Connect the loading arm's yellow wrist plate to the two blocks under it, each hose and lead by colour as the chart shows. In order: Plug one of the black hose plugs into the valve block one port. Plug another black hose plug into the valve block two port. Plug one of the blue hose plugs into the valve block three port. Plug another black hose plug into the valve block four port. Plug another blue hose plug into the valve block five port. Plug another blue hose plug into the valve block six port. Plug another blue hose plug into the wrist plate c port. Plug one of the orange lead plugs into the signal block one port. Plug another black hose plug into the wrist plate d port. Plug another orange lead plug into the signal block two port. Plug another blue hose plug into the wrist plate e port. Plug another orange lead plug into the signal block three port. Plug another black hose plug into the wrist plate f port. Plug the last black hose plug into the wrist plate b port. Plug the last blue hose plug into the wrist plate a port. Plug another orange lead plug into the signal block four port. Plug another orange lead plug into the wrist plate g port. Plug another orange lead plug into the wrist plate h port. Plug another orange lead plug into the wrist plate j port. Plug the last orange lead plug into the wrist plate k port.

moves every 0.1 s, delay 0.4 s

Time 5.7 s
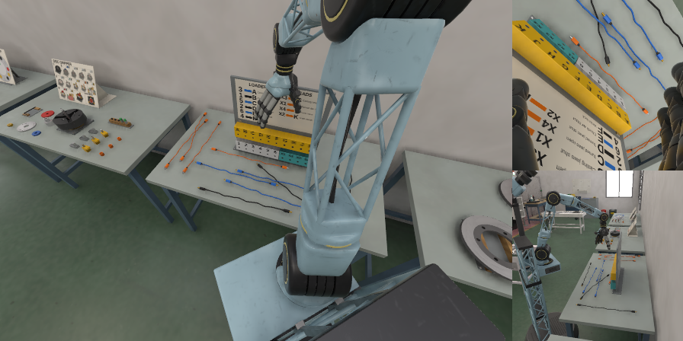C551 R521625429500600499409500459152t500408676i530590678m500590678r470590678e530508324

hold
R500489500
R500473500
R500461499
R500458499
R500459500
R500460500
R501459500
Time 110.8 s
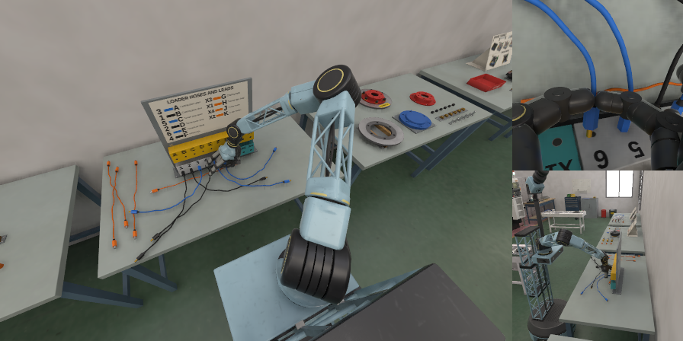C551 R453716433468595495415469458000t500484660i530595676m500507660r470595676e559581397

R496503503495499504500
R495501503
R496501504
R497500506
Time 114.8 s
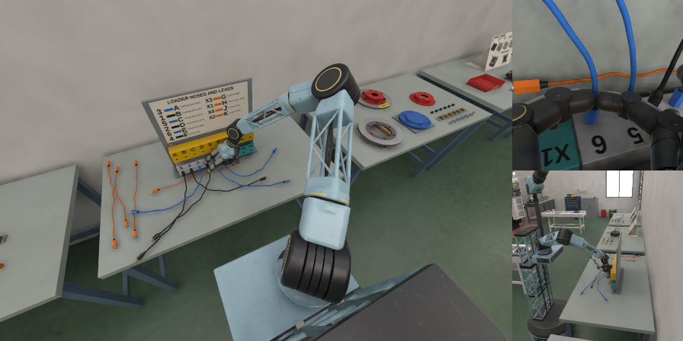C551 R450715438464593502416469455000t500485660i530595676m500507661r470595676e558580398

R499497503
R500498501
R500498500
hold
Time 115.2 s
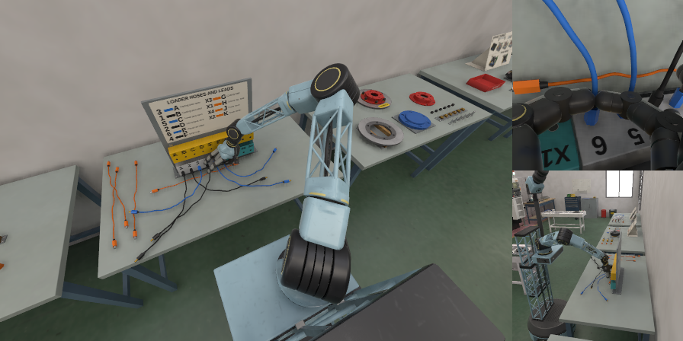C551 R450715438464593502416469455000t500485660i530595676m500507661r470595676e557580398

hold
R500498500t500521485i500503499m500471477r500502499
R500498499t500511491i500514493m500485488r500513493
R501498498t500500497i500524486m500504497r500522487
Rt500495499i500522486m500511499r500521487
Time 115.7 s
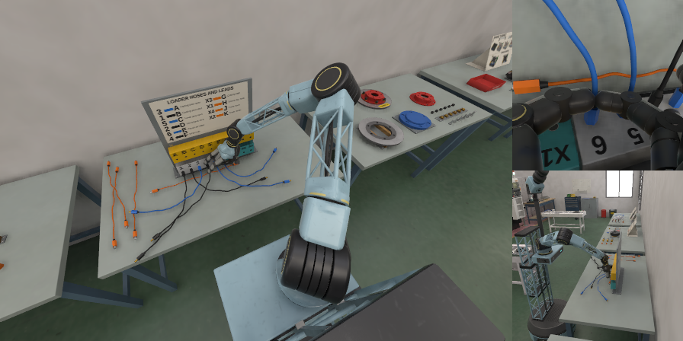C551 R450715438464593503416469455000t500485660i530595676m500507661r470595676e557580397

R501498498t500495499i500517487m500512500r500516489
R501496497t500495499i500508493r500510492
R505490495t500498499i500505496m500503501r500507494
R510482492500501500500i500504496e514487490
R523478488500508499500i500503497e517474483
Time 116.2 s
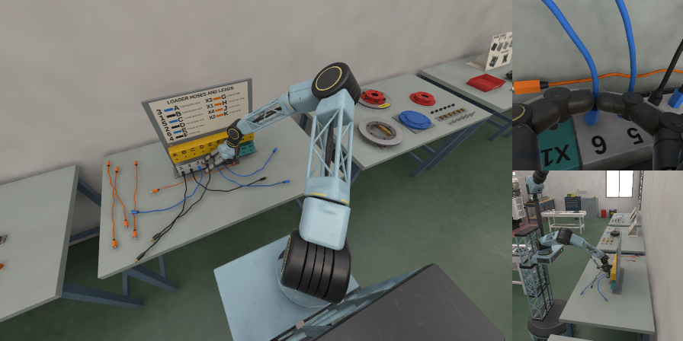C551 R451715437464593503416469455003t500483658i530616665m500510658r470614665e558579397

R536478485500515498500e511457474
R542484484499521497500e498447470
R542490485499524496500e484447469
R541496488498527495500
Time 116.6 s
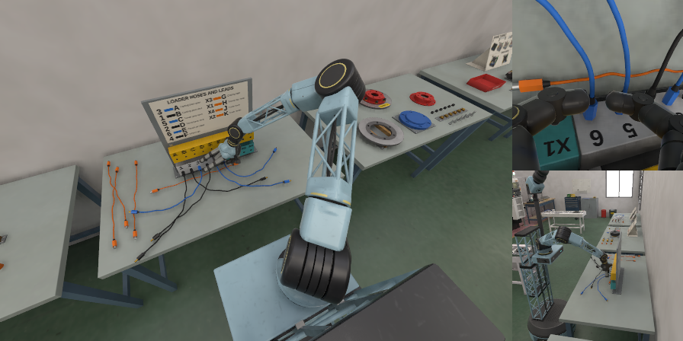C551 R454709435464593504415469456016t500479657i530624658m500518660r470624657e562572392

R541498489498528495500
R542499491497530495500
R541500492497531495500
R540501492497531496500
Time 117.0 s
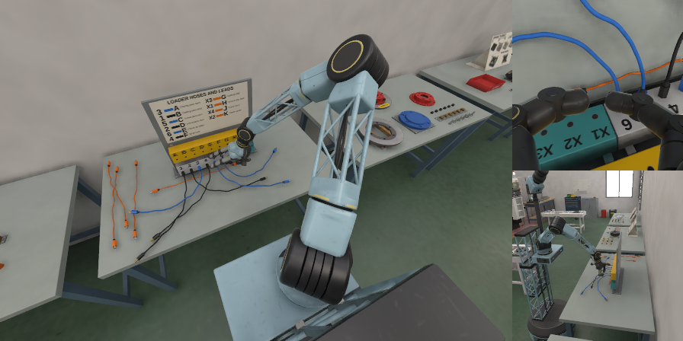C551 R469704429470595512406472481016t500479657i530625657m500518660r470624657e560555383

R539502491496530496500
R540502491495530496500e485489490
R540502492495530496500e491493493
R540502492495530497500e497495495
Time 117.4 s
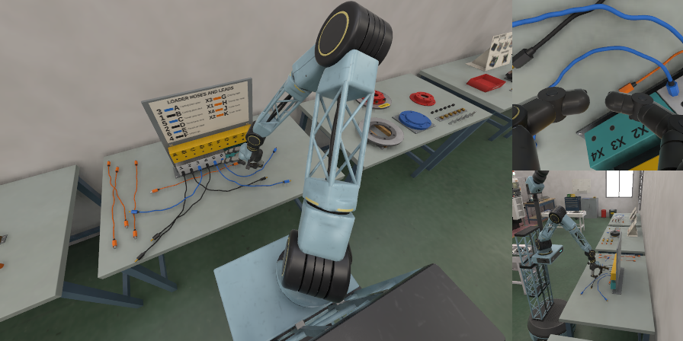C551 R487704425482597519405478524015t500479657i530625657m500518660r470625657e545539372

R542503491495531498500e504497496
R546503491495530499500e511498497
R549503490495529499500e518499497
R547502490496525499500e521500497
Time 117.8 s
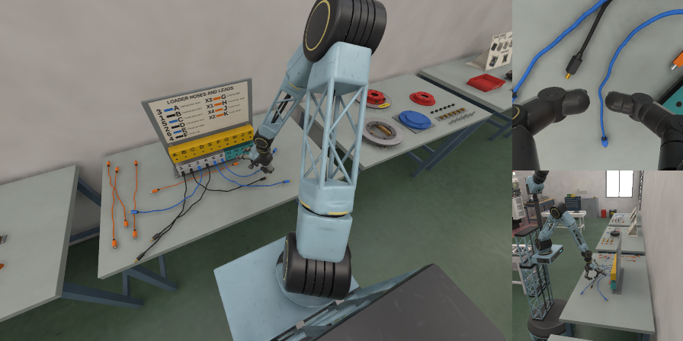C551 R503704422495598518424484563015t500479657i530625657m500518660r470625657e537533367

R542502491497520500500e521500496
R530501494498512500500
R514500497499505500500
hold
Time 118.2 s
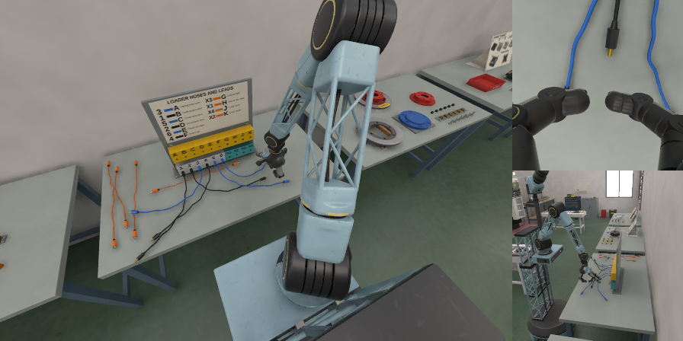C551 R522706417503599512459491591015t500479657i530625657m500518660r470625657e542532365

R500500500
hold
hold
R499521498500499499500
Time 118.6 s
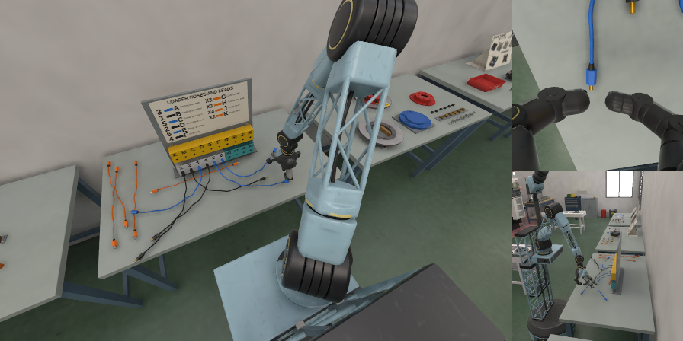C551 R535706415505600508478493597015t500479657i530625657m500518660r470625657e549532364

R498541496499498498500
R497547497499498499500
R500538499
R501526499
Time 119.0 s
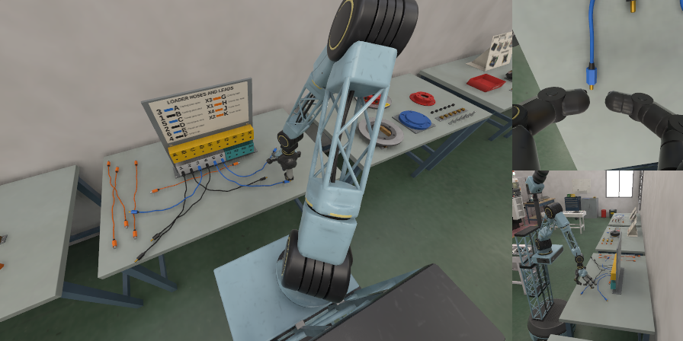C551 R535707415505600508478493597015t500479657i530625657m500518660r470625657e547534366

R500518499t500501501m500498500
R499511500t500505501m500495500
R500506500m500495500
Rt500505500m500495500
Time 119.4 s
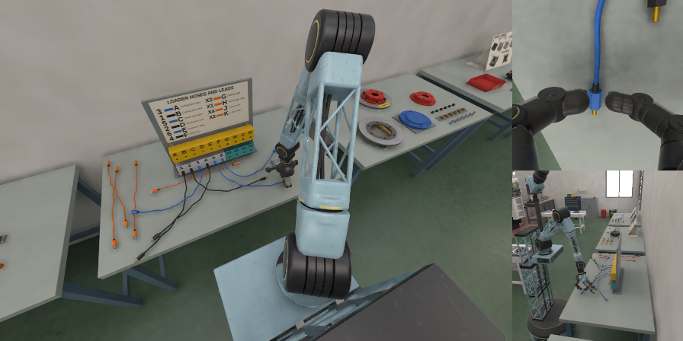C551 R535723413506600507476495597015t500479657i530625657m500518660r470625657e539543377

Rt500504500m500495500
Rt500502498i500499501m500494497r500499501
Rt500509494i500494505m500483489r500495504
Rt500518488i500493506m500472479r500493506
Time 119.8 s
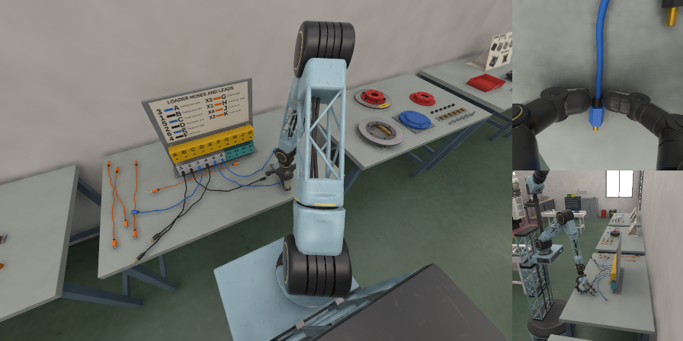C551 R535728414506600507476495597009t500482658i530625657m500515660r470625657e534547381

R500498500t500519487i500492506m500470477r500492506
R499494499t500517489i500492506m500473481r500492506
R498485499500499500500t500516490i500492506m500474482r500492506
R493474499501497499500i500492505m500473481r500492505
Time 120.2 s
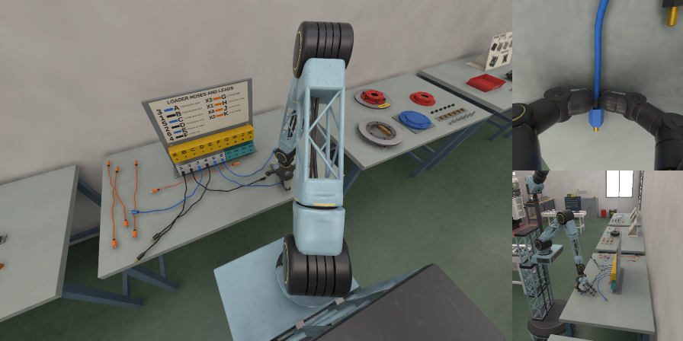C551 R535728414506600507476494597003t500485657i530623658m500511659r470623658e534547381

R481462499502491497500t500517489i500492505m500472480r500492505e498471473
R467454499503484496500t500518489i500492505r500492505e487466466
R456452499504478495500t500519488i500492505m500471479r500493504e476465461
R451453498505475494500i500492505m500470478r500493504e471467460
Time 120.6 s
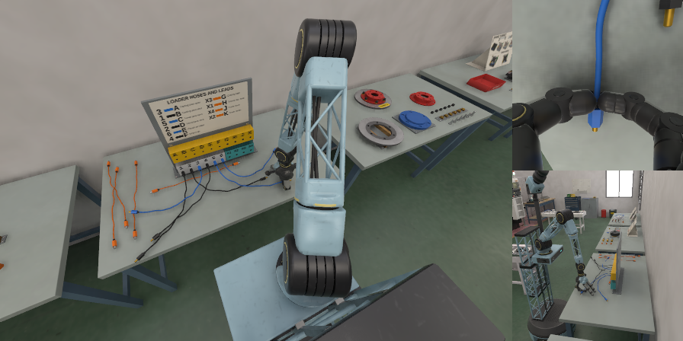C551 R535726413506600507475494597000t500486657i530614666m500510659r470614665e535545379

R448455497506472494500t500519487i500493504m500470477r500492504
R447456498507470496500
R445461497507470497500t500520487i500497501m500469477r500494503
R443466497507469499500
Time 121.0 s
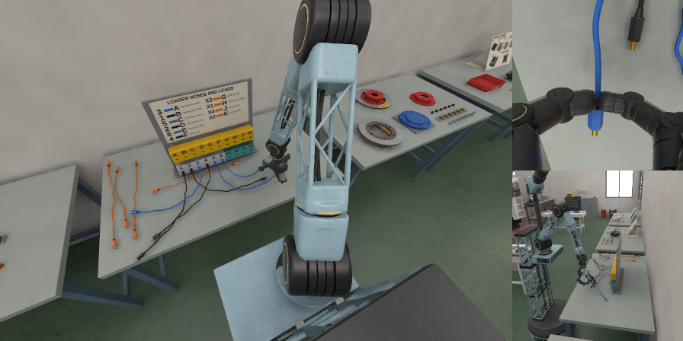C551 R523708413509599514455492589000t500487657i530604672m500509660r470604671e529531365

R441473497505469500500
R440479498504469502500t500521485i500498501m500468475
R438486499503468503500
R437492499501469505500
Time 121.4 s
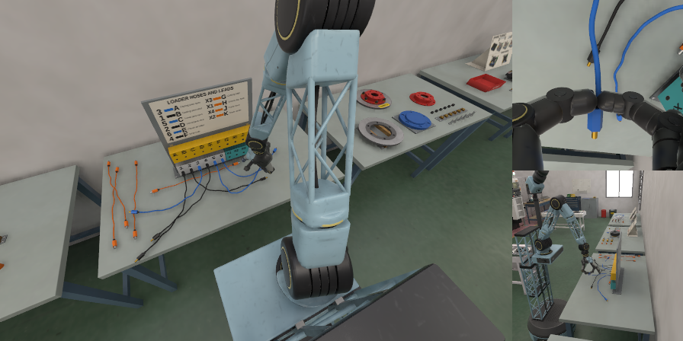C551 R497688413506596529419488557000t500487658i530597676m500509660r470596675e518518345

R446497500498474505500
R457499501496479505500e526516530
R462500501496482505500e524519530
R460501501494482504500e527525538
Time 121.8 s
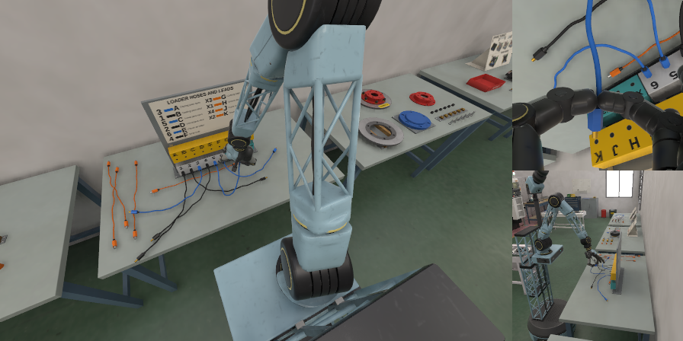C551 R471680412490594533402484514000t500487658i530595676m500509661r470595676e520517344

R461504502491483503500e528534546
R461506504489483503500e521539548
R459509504488483503500e508542546
R455518507488484502500e486543545
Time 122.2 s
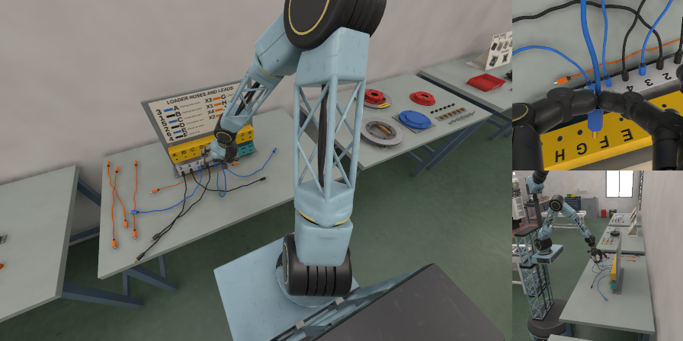C551 R452679411476594523403479484000t500487658i530594677m500509661r470595676e530525357

R455526512490487501500e471542540
R465525518494493501500e473535529
R479516518e483524517
R492506511e493511508
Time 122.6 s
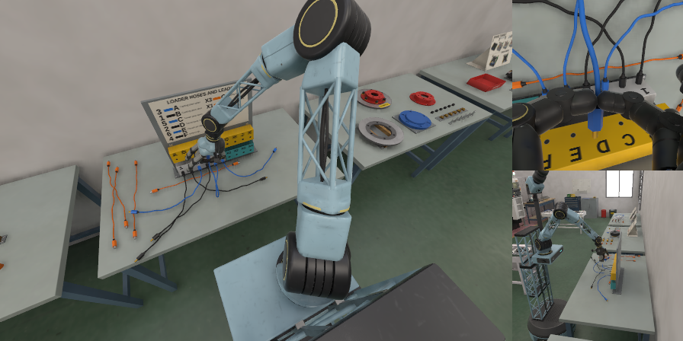C551 R437681412471596504410474466000t500487658i530594677m500509661r470595676e533537371

R498501504e498502502
Re500499499
R501500499501500500500
R501501500500500500500
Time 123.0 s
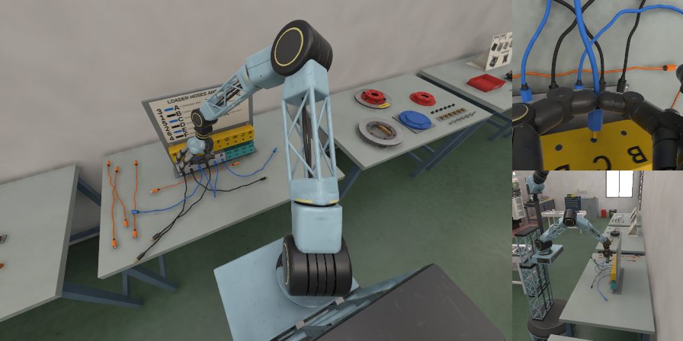C551 R423690418470595491414469458000t500487658i530594677m500509661r470595676e523551384

R499502500498499499500
R499504501497499499500
R498504503497499499500
R499502505498499499500
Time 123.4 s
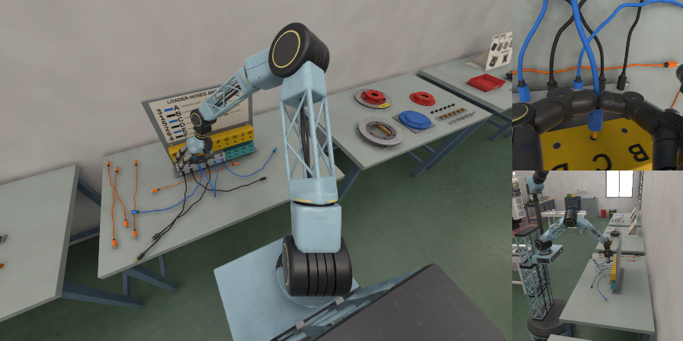C551 R422690419470595492414469458000t500487658i530594677m500509661r470595676e523552385

R498500505
R498500504
R497499505
R498499506502501501500
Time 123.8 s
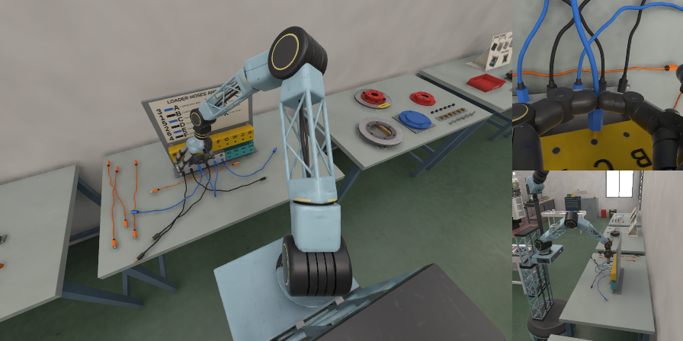C551 R422692419472595488415469458000t500487658i530594677m500509661r470595676e522555386

R498496502506501503500
R499492500510502505500
R500490500512503506500
R499491501513502507500
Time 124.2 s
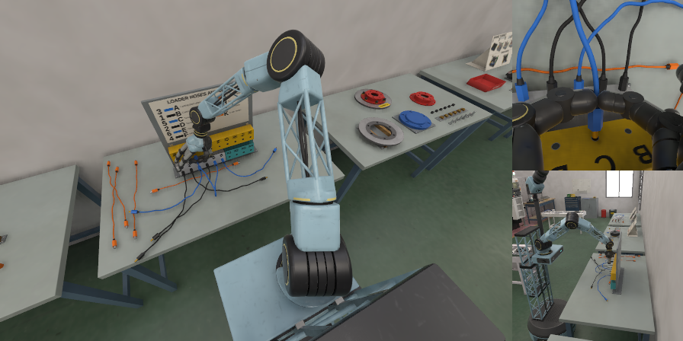C551 R421692422472595487415469458000t500487658i530594677m500509661r470595676e522556388

R499493501513502507500
R499495502510501505500
R499497504501499500500
R499498507494497496500
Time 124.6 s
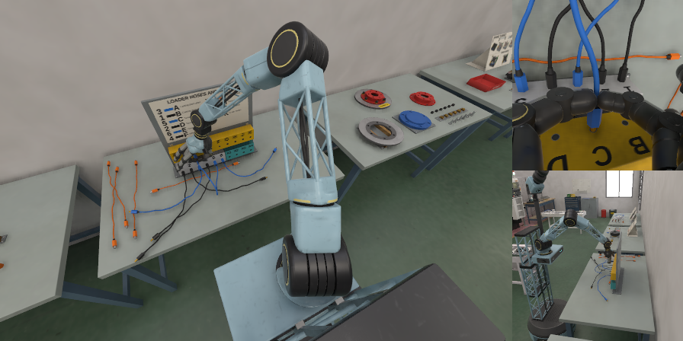C551 R420690422467594498415469457000t500487659i530594677m500509661r470595676e521550383

R498499510494498497500t500523483m500467474
R495499510
R493498510
R493499512
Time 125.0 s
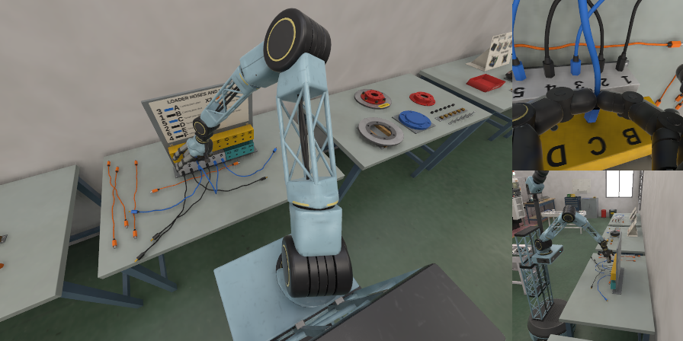C551 R420689422462592509416470454000t500486660i530594677m500509661r470595676e520544379

R495496513
R497495513
R498498512
R499499509
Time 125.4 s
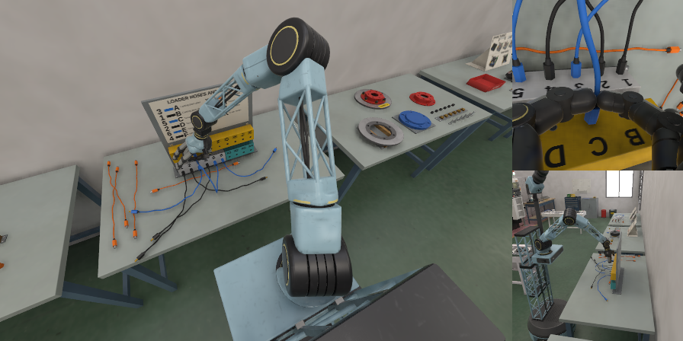C551 R419689424465594502416470455000t500486660i530594677m500509661r470595676e521549383

R500499506
R500499503
hold
hold
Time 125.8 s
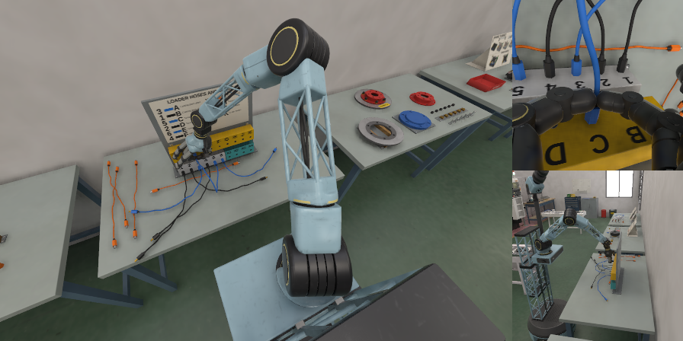C551 R419689425465594502416469455000t500486660i530594677m500509661r470595676e521549383

R499499502i500501499m500468475r500501500
R499499501t500514489i500510494m500479484r500510495
R500498500t500501496i500517491m500497495r500517491
Rt500494499i500523486m500508499r500525484
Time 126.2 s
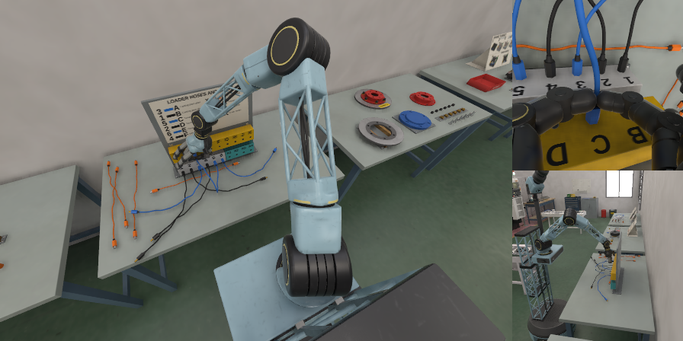C551 R419689424464593503416469454000t500486660i530594677m500509661r470595676e521549382

R500498500t500493499i500520487m500510499r500521485
R501496498t500494498i500514489m500511500r500514489
R501490492t500497499m500505500
R499483485500498500500m500501500
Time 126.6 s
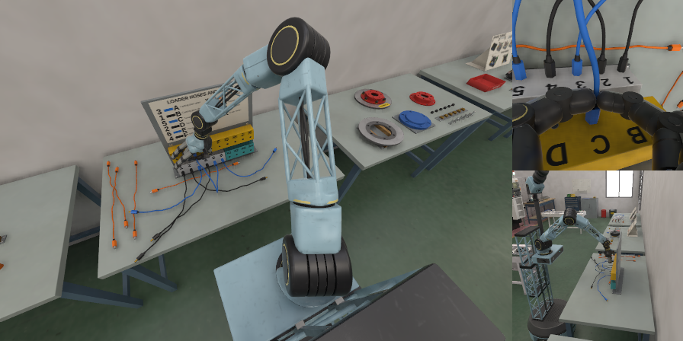C551 R419689424464593503416469454001t500485659i530607670m500509660r470607670e521549382

R491481470501492499500t500501500i500502498
R481485457501485497500i500501499
R467491455502477495500
R457497460502471495500
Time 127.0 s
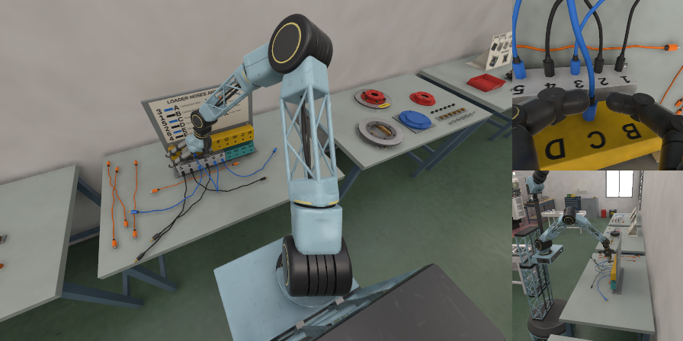C551 R419686422464593503416469454016t500479657i530623658m500519660r470624657e522547380

R453502469503469495500
R452504476504469496500e466528517
R451508481505469496500
R452514486505469497500
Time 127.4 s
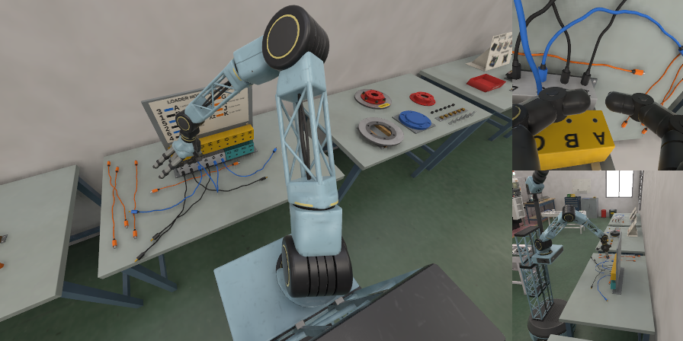C551 R410680406468595497430475434015t500480658i530625657m500518660r470624657e518543377

R453522494505469497500
R455529501506470498500
R458536510506471499500
R462540515506473500500
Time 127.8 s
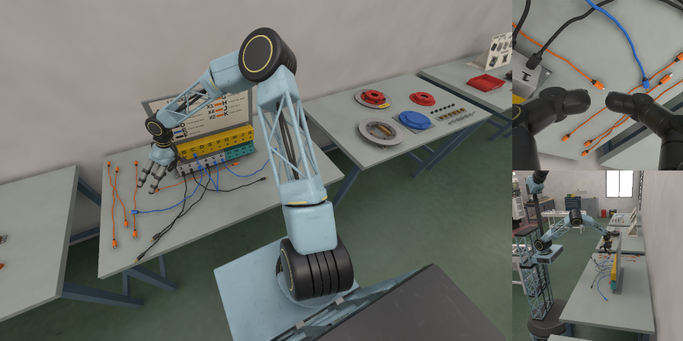C551 R390683396478597490466483408015t500480658i530625657m500518660r470625657e504554383

R470537517505479501500
R478530515504486501500
R488516509
R496505504501499501500
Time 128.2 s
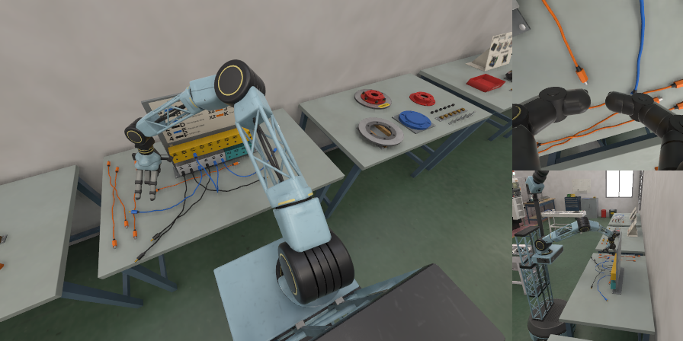C551 R372696398486598489509490401015t500480658i530625657m500518660r470625657e486573389

hold
hold
hold
hold
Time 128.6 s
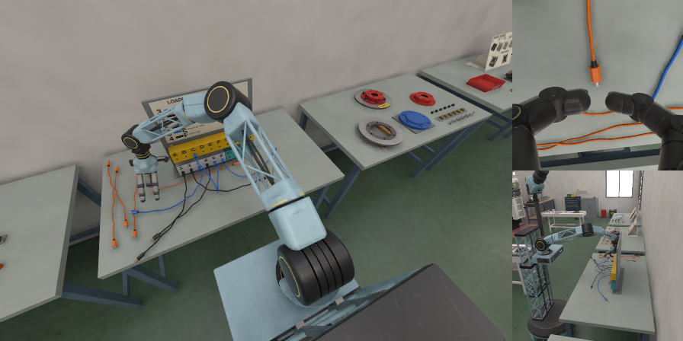C551 R364707403487599490527493404015t500480658i530625657m500518660r470625657e475589390

R501499501
R501499502
hold
hold
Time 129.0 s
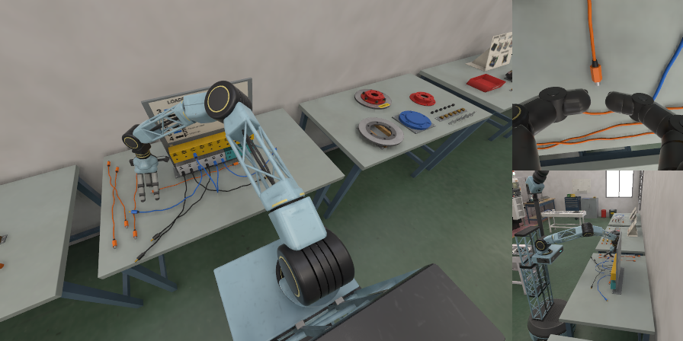C551 R364707403487599490526494404015t500480658i530625657m500518660r470625657e475589391

hold
R501520499500497500500
R500540497501495500500e493526505
R500547497
R500538498
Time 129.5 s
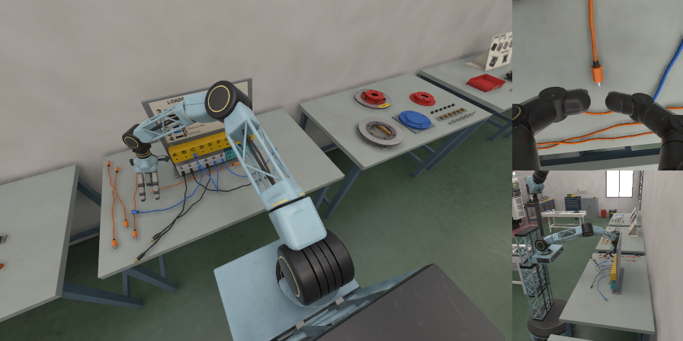C551 R364706403487599490526494404015t500480658i530625657m500518660r470625657e475589391

R501526500
R500518500t500501500m500499500
R500511501t500504500m500496500
R500506500
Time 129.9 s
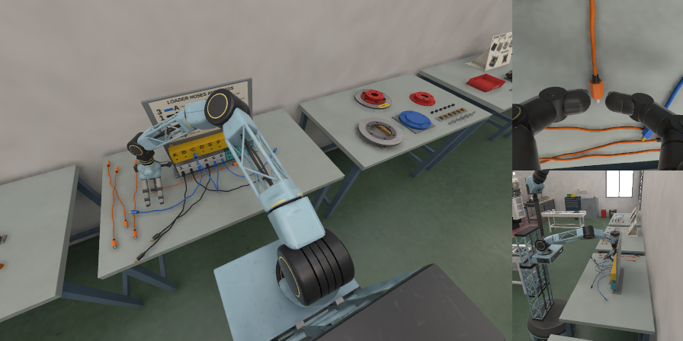C551 R364721403488599490530494405015t500480658i530625657m500518660r470625657e473599392

Rt500504500m500496500
Rt500503500m500495500
Rt500503500
Rt500499500m500499500
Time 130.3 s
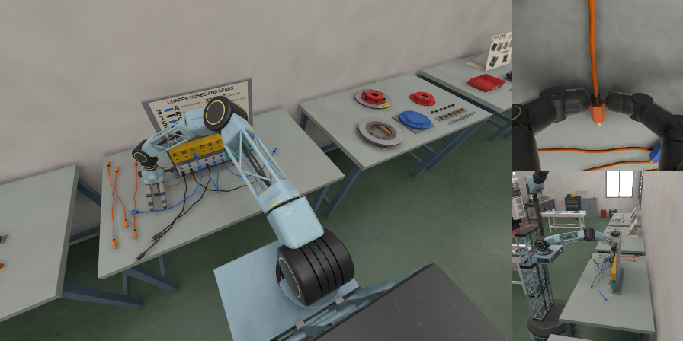C551 R364728403487599490530494405013t500481658i530625657m500517660r470625657e471602392

Rt500506496i500497503m500489493r500497503
R500499500t500513491i500493506m500478485r500493506
R500496500t500518488i500493506m500472479
R501493500t500518489i500492506m500472480r500492506
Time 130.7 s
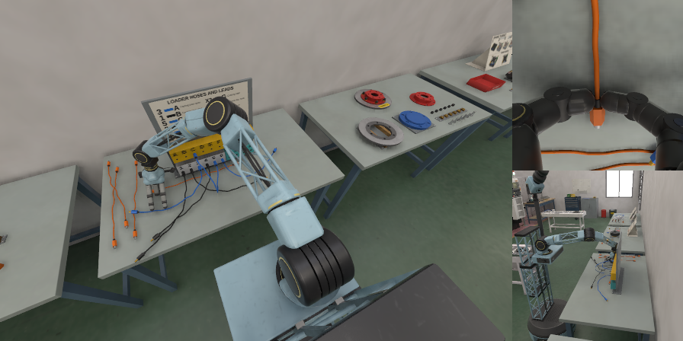C551 R364728403487599490530495405005t500485658i530625657m500513660r470625657e471602392

R501490500t500518489i500492506r500492506
R500485500i500492506m500472480r500492506
R500482500t500518488i500492505m500471479r500492505
R500487500t500519488i500492505r500492505
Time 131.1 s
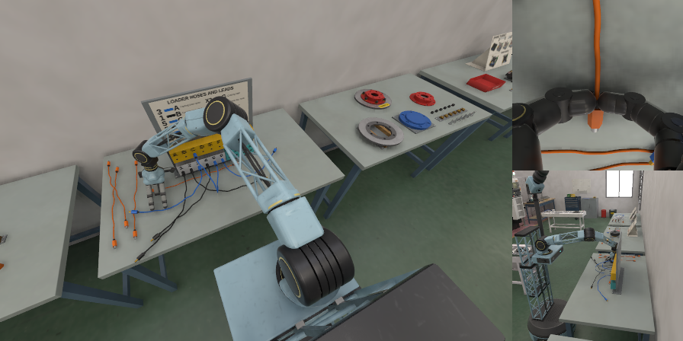C551 R364728403487599490530495405000t500487656i530619661m500510658r470619662e471602392

R500495500i500492505r500492505
Ri500492505m500470478r500492505
Ri500492504r500493504
hold
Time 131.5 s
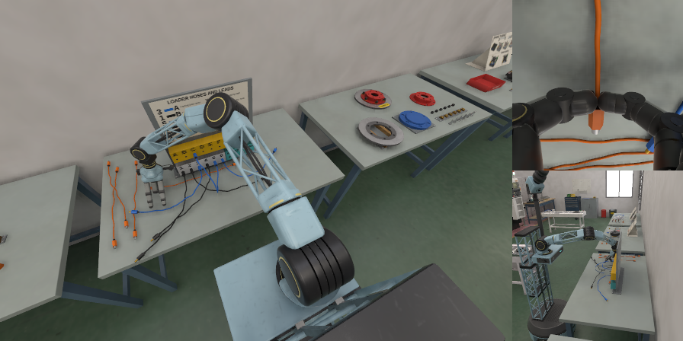C551 R364722403487599491530495405000t500487656i530610668m500510659r470610668e472598392

hold
R498486498t500519487i500496502r500498501
R494471494499500500500
R482461485499501500500e493484491
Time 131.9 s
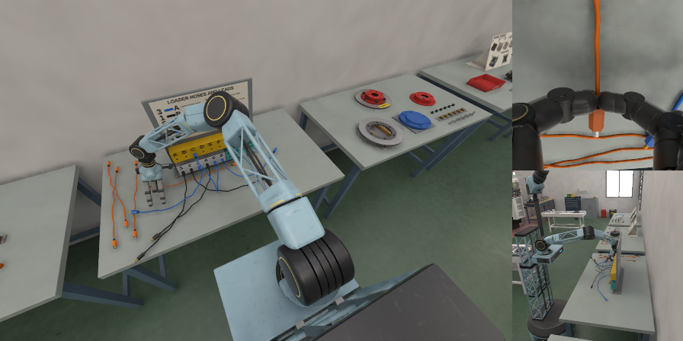C551 R364721403487599490530495405000t500488657i530601674m500510660r470601674e472597392

R469460475499503499500e482487485
R460461467499503499500
R459459465499503499500
R467453468498504499500
